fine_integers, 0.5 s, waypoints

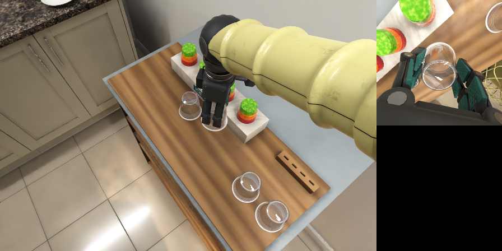R 702 -109 1029, 0 0 -100, -100 -9 0, 59. Camera 360 -203 1566, 44 23 -87, 41 -91 -3
70212,-10941,102872,23189,-21167,83,5902

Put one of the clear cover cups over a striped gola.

80743,-10345,107171,23161,-21134,9,5836
